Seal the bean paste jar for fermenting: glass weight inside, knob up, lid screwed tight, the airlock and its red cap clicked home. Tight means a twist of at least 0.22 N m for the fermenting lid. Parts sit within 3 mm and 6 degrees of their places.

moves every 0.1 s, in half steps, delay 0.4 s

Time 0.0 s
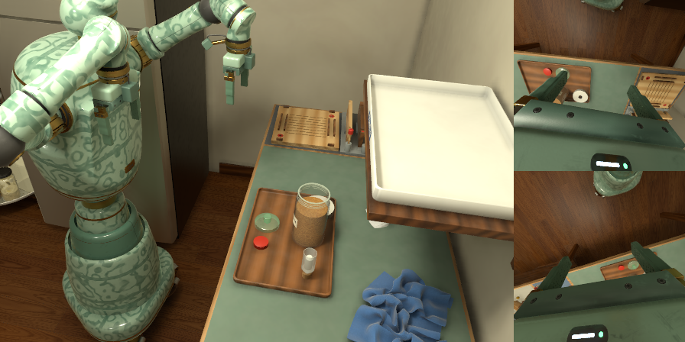C538 R428641461500600501533499594110e385618414 L495651528500600501532499595110e475610595

hold
L498500501 B501500499
B503499497
B506498494
B509497491
B511496487
R498498501 B514495485
B517495482
B519494480
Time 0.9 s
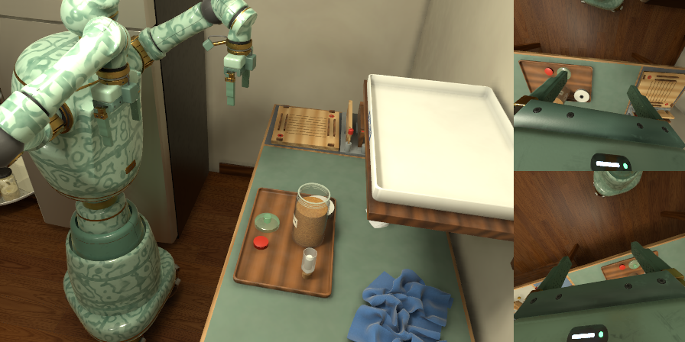C538 R429641459500600501534499594110e385618413 L496651525500600501533499594110e477610594

B520493477
L500498500 B522492476
B524492474
B525492473
B526491472
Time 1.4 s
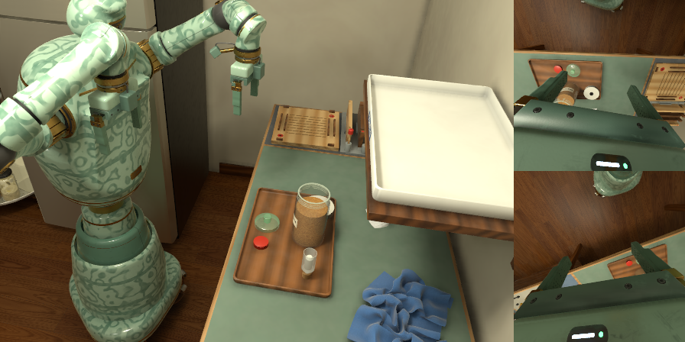C538 R430641450500600501540499592110e384618407 L502651511499600501539499592110e486610582

B527491472
B527491471
R500500500 B526491471
B526491472
B525491473
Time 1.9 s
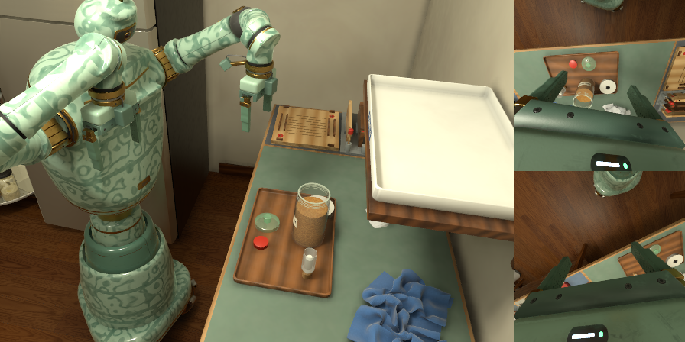C538 R431641436500600501549499587110e381618398 L508651489500600501548499587110e500610562

B524492474
B523492475
B521493477
B519494480
B517495482
